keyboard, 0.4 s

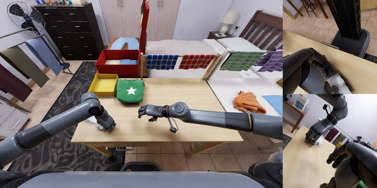R 25 548 269, -35 93 10, -88 -37 29, 49, tips 16 14 123, 27 80 125, 6 80 125, -16 80 121. L -229 596 234, -30 95 11, -82 -31 48, 33, tips 17 -22 124, 26 -71 125, 6 -71 125, -15 -72 121. Base. Head 0 50. Camera 1399, 0 77 64, 100 0 0

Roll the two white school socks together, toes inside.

L> a4 f1 w3 i2 j3 x24 thumb 1 -17 -5 index -1 10 -2 middle 0 7 -2 ring 0 4 0
